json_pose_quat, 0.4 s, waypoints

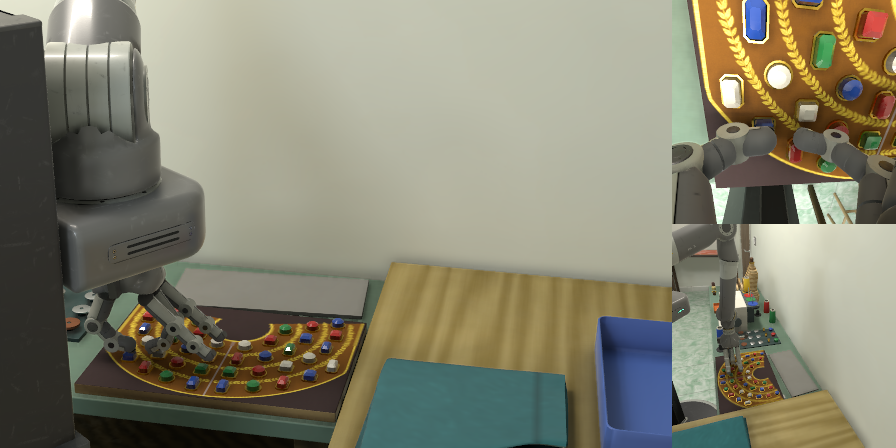R 272 259 36, 7 -10 -99, 61 -78 12, 14, tips 0 -19 156, 30 122 159, 0 19 161, -30 120 161. Base. Camera -590 -1087 892, 64 67 -37, 73 -68 2
{"arm": {"position": [0.272, 0.259, 0.036], "rotation": [0.059, 0.944, 0.323, 0.020], "gripper": 0.014, "thumb": [0.000, -0.019, 0.156], "index": [0.030, 0.122, 0.159], "middle": [0.000, 0.019, 0.161], "ring": [-0.030, 0.120, 0.161]}, "base": [0.000, 0.000, 0.000]}

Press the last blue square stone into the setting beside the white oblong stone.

{"arm": {"position": [0.273, 0.258, 0.015], "rotation": [0.062, 0.944, 0.322, 0.020], "gripper": 0.017, "thumb": [0.000, -0.022, 0.160], "index": [0.030, 0.124, 0.157], "middle": [0.000, 0.018, 0.161], "ring": [-0.030, 0.125, 0.157]}}
